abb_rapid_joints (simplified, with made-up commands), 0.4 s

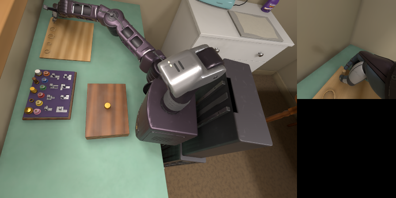R joints 94 51 -118 41 70 -35 91, 656 -544 838, 47 6 -88, 34 -93 12, 10, tips 13 23 104, 13 55 106, 5 37 62, -8 34 55, -18 33 50. Torso joints 524. Base. Camera 195 201 1490, -16 -47 -87, -97 -9 23
MoveAbsJ [93.7,50.7,-118.4,41.4,70.3,-34.8,90.5], v10, fine, tool0;
g_MoveTo 10.0;
Set_thumb [12.7,23.3,104.1];
Set_index [12.7,54.9,105.8];
Set_middle [5.4,37.0,62.2];
Set_ring [-7.8,33.7,55.0];
Set_little [-18.1,33.1,49.7];
Set_torso [523.6];
Set_base [0.0,0.0,0.0];

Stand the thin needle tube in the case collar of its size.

MoveAbsJ [93.6,50.8,-118.4,41.6,70.1,-34.7,90.8], v10, fine, tool0;
g_MoveTo 2.7;
Set_thumb [12.7,27.3,104.1];
Set_index [13.7,47.9,104.8];
Set_middle [5.4,37.0,62.3];
Set_ring [-7.8,33.8,54.6];
Set_little [-17.9,33.1,49.3];
Set_base [-0.1,-0.1,0.0];
